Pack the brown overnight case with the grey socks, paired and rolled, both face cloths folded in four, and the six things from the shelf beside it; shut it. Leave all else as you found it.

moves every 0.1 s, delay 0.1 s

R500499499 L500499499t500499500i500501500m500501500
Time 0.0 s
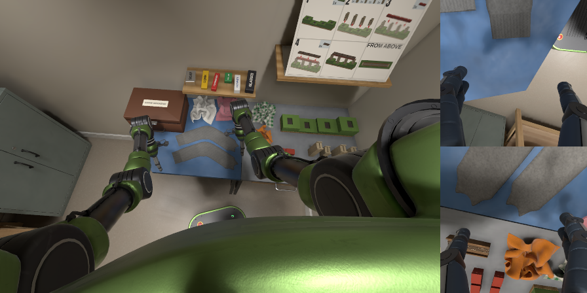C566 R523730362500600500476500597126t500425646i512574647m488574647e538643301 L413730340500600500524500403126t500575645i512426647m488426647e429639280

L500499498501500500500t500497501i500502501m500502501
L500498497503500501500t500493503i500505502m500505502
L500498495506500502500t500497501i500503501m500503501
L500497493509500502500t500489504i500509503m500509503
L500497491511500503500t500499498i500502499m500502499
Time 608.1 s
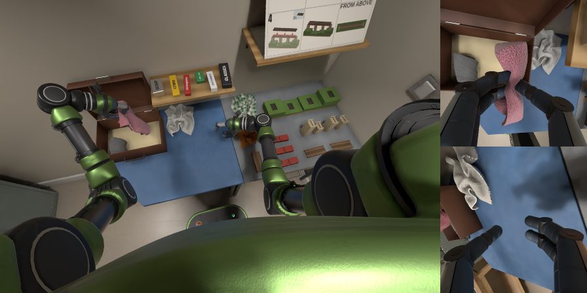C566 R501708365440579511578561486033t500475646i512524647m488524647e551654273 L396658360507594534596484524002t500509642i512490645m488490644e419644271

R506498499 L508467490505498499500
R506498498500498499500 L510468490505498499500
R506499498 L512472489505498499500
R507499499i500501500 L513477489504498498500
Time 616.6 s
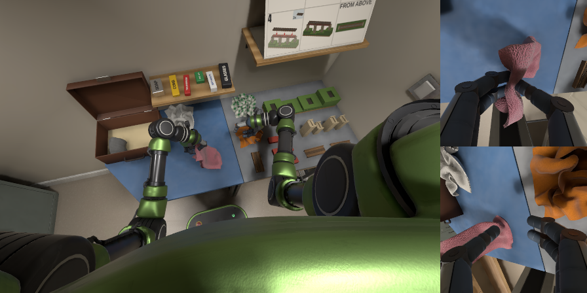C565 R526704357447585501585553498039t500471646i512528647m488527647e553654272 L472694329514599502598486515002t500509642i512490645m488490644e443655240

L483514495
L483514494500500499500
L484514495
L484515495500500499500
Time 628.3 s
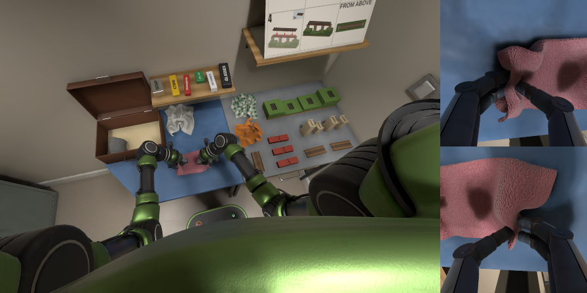C566 R483724329490599500596510527004t500491641i512513646m488512645e550655261 L446730327510599502598489516002t500509642i512490645m488490645e442655242

R498485508500500507500
R497486509500500506500
R496487510500500506500
R496487512500500505500
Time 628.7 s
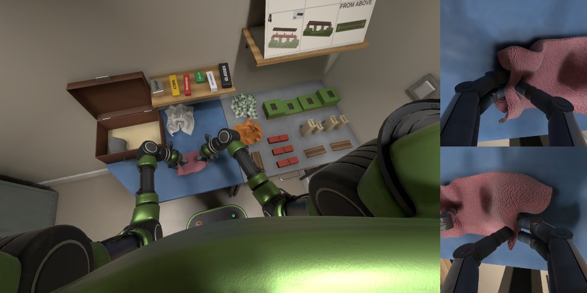C566 R482719332482598499595518527004t500491641i512512646m488511645e550655262 L446730327510599502598489516002t500509642i512490645m488490645e442655242

R496488513500500505500
R495488515500500505500
R495490516500499506500
R494490517500499506500
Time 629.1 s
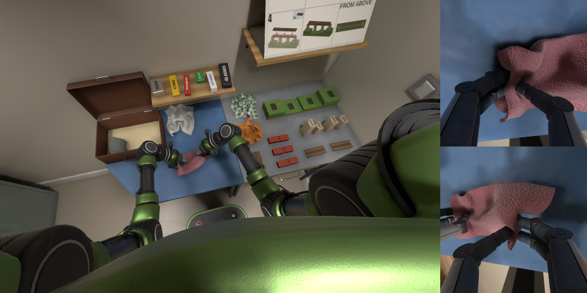C566 R480715337476597499593523527004t500491641i512512646m488511645e549655264 L446730327510599502598490516002t500509642i512490645m488490645e442655242

R494491518501500505500
R494493517501500505500t500519490i500480491
R495494514500500504500
R495496511500500503500
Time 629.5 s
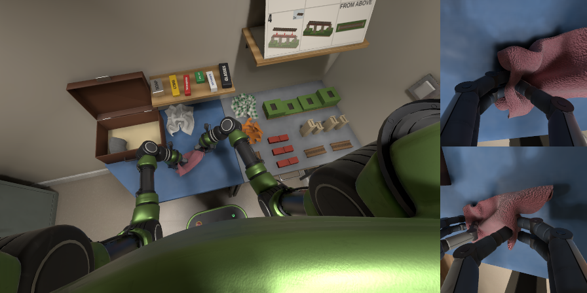C566 R478713343470595500592529528004t500491642i512512646m488511645e547655269 L446730327510599502598489516002t500509642i512490645m488490645e442655242

R497497506500500502500
R499498503
hold
hold
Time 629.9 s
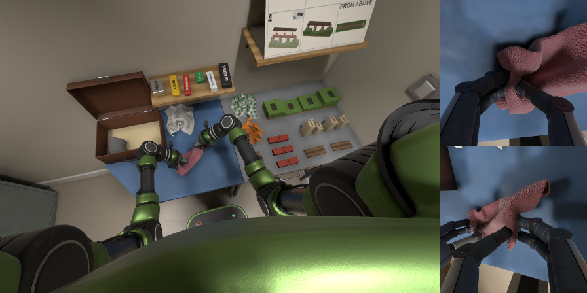C566 R477712345468595499591531528004t500491642i512512646m488511645e546654272 L446730327510599502598489516002t500509642i512490645m488490645e442655242

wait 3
R501500500
hold
hold
R501499499
hold
hold
R502505501500497497500
R503512503500494495500
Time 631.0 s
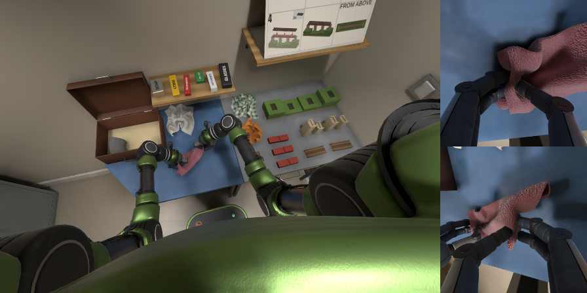C566 R477712345468595499591531528004t500491642i512512646m488511645e546654272 L446730327510599502598489516002t500509642i512490645m488490645e442655242

R503517505500492493500
R504518506500492492500
R504518505499491492500
R504518505499491492500
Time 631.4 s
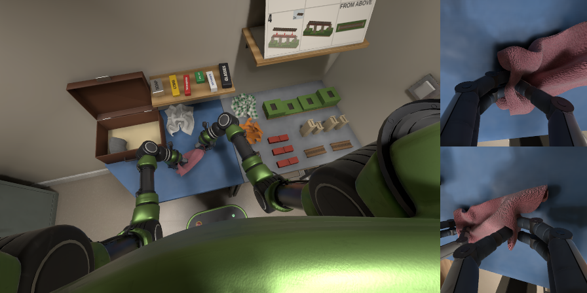C566 R479718347476597497590523536003t500491642i512512646m488511645e543653277 L446730327510599502598489516002t500509642i512490645m488490645e442655242

R504518505499491492500m500482492
R503517505500492492500
R503512503500494494500
R502506501
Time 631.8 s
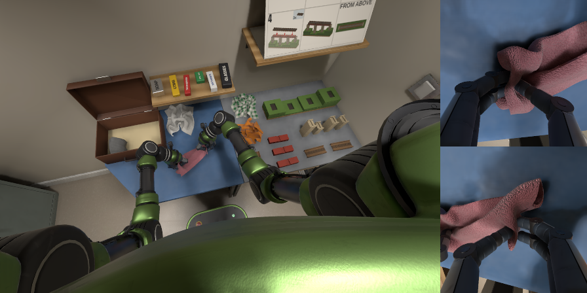C566 R480724349486599494588516545003t500491641i512512646m488511645e540652284 L446730327510599502598489516002t500509642i512490645m488490645e442655242

hold
hold
hold
R504498492501503500500
R508497485501505500500
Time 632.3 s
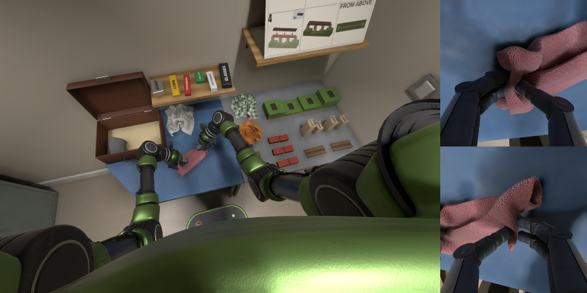C566 R480725349488599493587514547003t500491641i512512646m488511645e539651285 L446730327510599502598489516002t500509642i512490645m488490645e442655242

R512497479500507500500
R513497477500507500500
R512497477500507500500
R512497477500507500500
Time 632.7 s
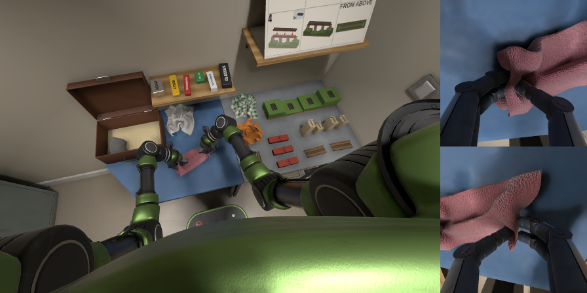C566 R483725343487599494590514540003t500491641i512512646m488511645e543653277 L446730327510599502598489516002t500509642i512490645m488490645e442655241

R512497477500507500500
R512497478500507500500
R508498485
R505499492500503500500
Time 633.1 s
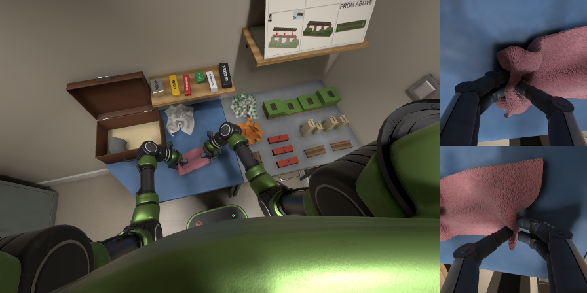C566 R487724336487599496593514533003t500491641i512512646m488511645e548655267 L446730327510599502598489516002t500509642i512490645m488490645e442655242

Ri500480490
hold
hold
R500499499
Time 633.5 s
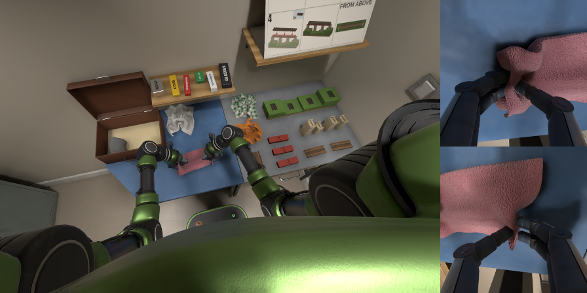C566 R488724334487599496594514530003t500491641i512512646m488511645e549655265 L446730327510599502598489516002t500509642i512490645m488490645e442655242

Lt500483492i500514494m500515494
L499499499t500492497i500507497m500507497
L498500499t500505502i500496501m500496501
L497500499t500510504i500493502m500493502
L497500499t500513504i500489502m500490502
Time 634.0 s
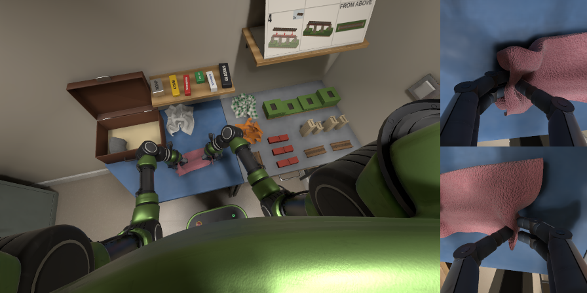C566 R488724334487599496594514531003t500491641i512512646m488511645e549655265 L446730327510599502598489516007t500511643i512488645m488487645e442655242

L497500499t500512502m500491501
L498500498t500512501i500493500m500493500
L498500498t500509500m500497500
L498500498t500509500i500496500m500496500
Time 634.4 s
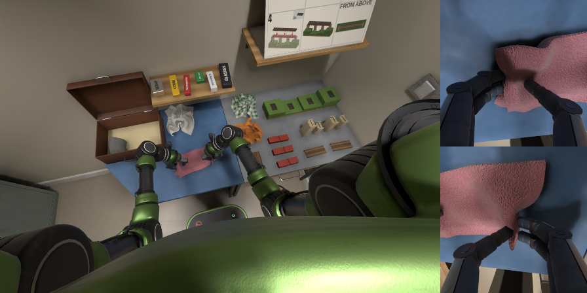C566 R488724334487599496594514531003t500492641i512512646m488511645e549655265 L445730327510599502598489516031t500526646i512478647m488478647e442655242

L498500499
L498500499t500506500i500495500m500495500
L498500499
L497500499t500505500i500495500m500495500
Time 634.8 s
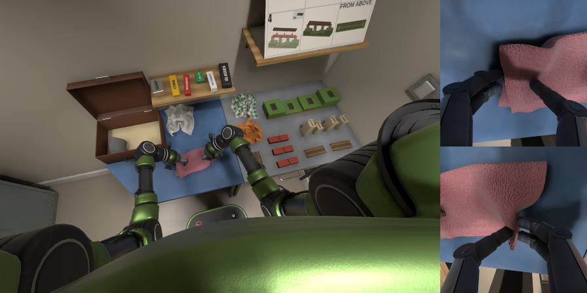C566 R488723334487599496594514531003t500492641i512512646m488511645e549655265 L444730327510599502598489516042t500533646i512474647m488474647e442655242

hold
L498500499t500502500
Lt500500499
Lt500498500
